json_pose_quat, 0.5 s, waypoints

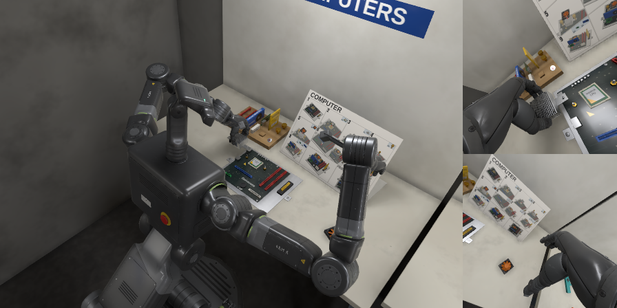R 341 -444 334, 0 0 -100, 100 0 0, 96, tips 15 -12 123, 21 106 124, 4 106 125, -13 107 122, -28 104 102. L 452 114 84, 0 1 -100, -100 -2 0, 51, tips 17 -13 125, 25 -79 125, 7 -79 125, -10 -43 56, -22 -42 51. Base. Camera -424 -666 1110, 53 49 -69, 69 -72 1
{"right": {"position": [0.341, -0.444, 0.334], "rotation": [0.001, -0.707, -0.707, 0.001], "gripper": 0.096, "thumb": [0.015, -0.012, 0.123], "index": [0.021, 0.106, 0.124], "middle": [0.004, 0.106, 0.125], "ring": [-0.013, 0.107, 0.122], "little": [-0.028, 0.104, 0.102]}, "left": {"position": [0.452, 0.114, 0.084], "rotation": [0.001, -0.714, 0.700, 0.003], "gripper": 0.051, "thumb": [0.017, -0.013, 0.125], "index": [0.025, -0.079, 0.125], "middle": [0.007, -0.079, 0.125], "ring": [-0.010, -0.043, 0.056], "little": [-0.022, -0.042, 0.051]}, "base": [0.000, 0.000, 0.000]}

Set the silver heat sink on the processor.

{"right": {"position": [0.341, -0.445, 0.334]}, "left": {"position": [0.442, 0.009, 0.077], "rotation": [-0.003, -0.708, 0.706, 0.008], "gripper": 0.037, "thumb": [0.022, -0.065, 0.103], "index": [0.021, -0.050, 0.117], "middle": [0.006, -0.052, 0.116]}}
